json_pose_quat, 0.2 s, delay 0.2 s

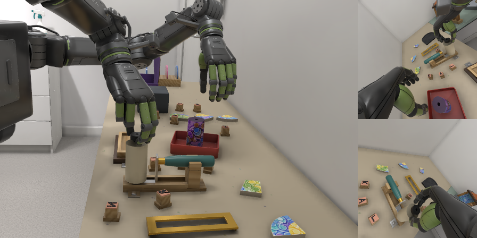R 426 -20 119, 0 0 -100, 74 -67 0, 34, tips 15 22 125, 24 72 125, 6 71 125, -10 41 62, -22 40 56. L 541 208 167, 0 0 -100, -44 90 0, 64, tips 15 -7 124, 21 -86 126, 4 -86 125, -13 -87 121, -28 -89 109. Base. Camera 615 -640 358, -16 94 -30, 98 19 6
{"right": {"position": [0.426, -0.020, 0.119], "rotation": [0.001, -0.914, -0.405, -0.001], "gripper": 0.034, "thumb": [0.015, 0.022, 0.125], "index": [0.024, 0.072, 0.125], "middle": [0.006, 0.071, 0.125], "ring": [-0.010, 0.041, 0.062], "little": [-0.022, 0.040, 0.056]}, "left": {"position": [0.541, 0.208, 0.167], "rotation": [0.002, 0.227, -0.974, -0.001], "gripper": 0.064, "thumb": [0.015, -0.007, 0.124], "index": [0.021, -0.086, 0.126], "middle": [0.004, -0.086, 0.125], "ring": [-0.013, -0.087, 0.121], "little": [-0.028, -0.089, 0.109]}, "base": [0.000, 0.000, 0.000]}

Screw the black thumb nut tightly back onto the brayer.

{"right": {"position": [0.425, -0.021, 0.119], "rotation": [0.001, -0.649, -0.760, 0.002], "gripper": 0.035, "thumb": [0.016, 0.022, 0.125], "index": [0.024, 0.071, 0.125], "ring": [-0.010, 0.041, 0.066], "little": [-0.022, 0.040, 0.058]}, "left": {"position": [0.542, 0.207, 0.166], "rotation": [0.003, 0.227, -0.974, -0.001], "middle": [0.004, -0.087, 0.126], "ring": [-0.012, -0.086, 0.121], "little": [-0.028, -0.088, 0.109]}}
